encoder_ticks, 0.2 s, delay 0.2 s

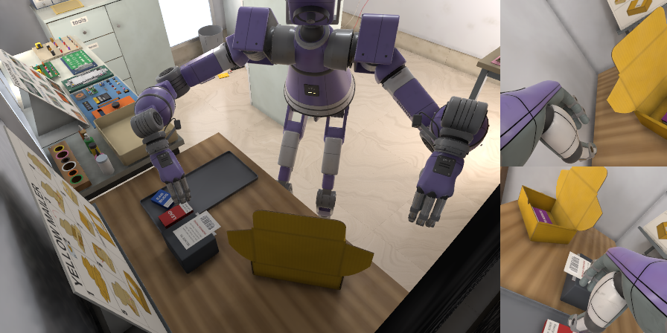R joints 74 61 -37 93 90 -63 -30, 559 -279 117, 9 9 -99, 67 73 12, 47, tips 15 16 124, 21 78 125, 4 78 125, -13 80 122. L joints 71 45 0 105 54 -92 3, 570 334 248, 20 -5 -98, -96 21 -20, 30, tips 15 -24 124, 21 -70 125, 4 -69 125, -13 -70 121. Torso joints 390. Base. Camera 1105 178 883, -65 -27 -71, -31 95 -8
2886,2739,1631,3109,3075,1336,1707,47,15,16,124,21,78,125,4,78,125,-13,80,122,2851,2556,2051,3241,2659,1000,2078,30,15,-24,124,21,-70,125,4,-69,125,-13,-70,121,390,0,0,2048

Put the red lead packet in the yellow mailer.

2930,2673,1609,2925,3107,1234,1493,48,15,15,124,21,77,125,4,79,125,-13,79,122,2850,2556,2051,3241,2660,1000,2078,30,15,-25,124,21,-70,125,4,-69,125,-13,-70,121,390,0,0,2048
